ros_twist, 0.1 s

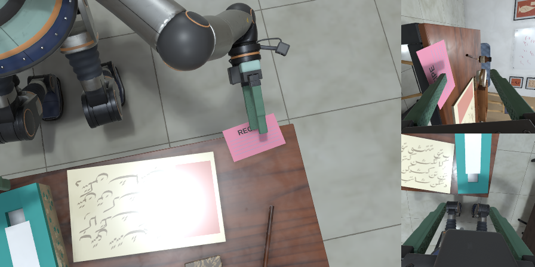R 436 22 263, 0 0 -100, 0 -100 0, 80. L 385 532 64, 95 0 -31, 31 1 95, 80. Camera 554 359 965, -19 5 -98, 20 98 1

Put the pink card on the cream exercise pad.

right_twist: {linear: {x: 0.000, y: 0.000, z: 0.000}, angular: {x: 0.00, y: 0.00, z: 0.00}}
right_gripper: {position: 0.080}
left_twist: {linear: {x: -0.107, y: 0.000, z: -0.023}, angular: {x: 0.00, y: 0.00, z: 0.00}}
left_gripper: {position: 0.080}
